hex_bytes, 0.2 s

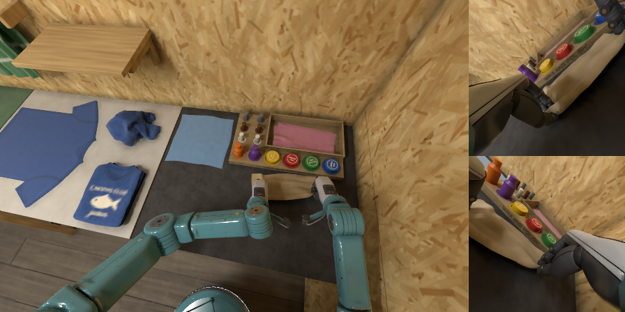R 241 733 244, 2 98 17, 9 -17 98, 0, tips 14 36 126, 22 48 125, 5 48 125. L 49 763 248, 0 99 15, -4 15 -99, 10, tips 15 -29 125, 21 -53 126, 4 -57 126. Base. Camera 781, -5 88 48, 100 6 0

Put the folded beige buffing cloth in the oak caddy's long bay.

800800800800800800FFF800800800800800800800800800805802801800800800FFF7FC7DC8018018227F6800834801800800800
